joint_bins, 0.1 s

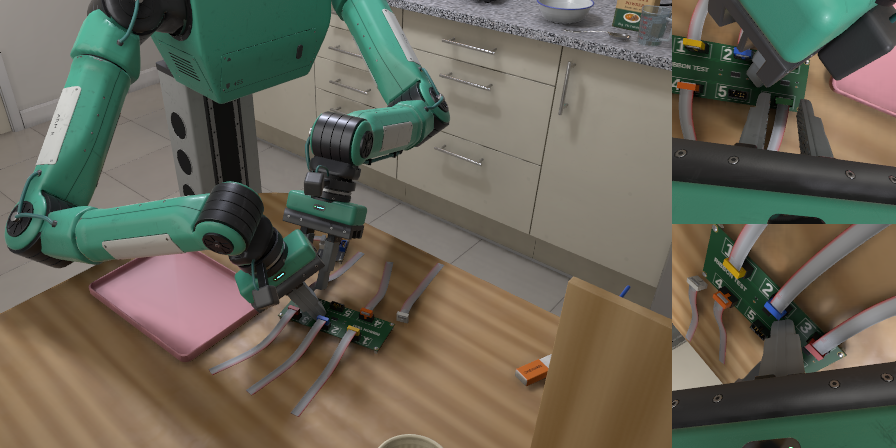R joints 31 43 -22 100 -109 87 51, 608 -293 869, 21 46 -86, -33 -80 -51, 0. L joints 55 -11 -61 75 -135 80 -1, 571 -268 893, 17 -47 -87, -94 -34 -1, 27. Torso joints 617. Camera 1171 -743 1502, -62 55 -56, 67 74 -2

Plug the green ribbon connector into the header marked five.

128 128 128 128 128 128 128 0 127 128 127 127 128 127 128 62 128
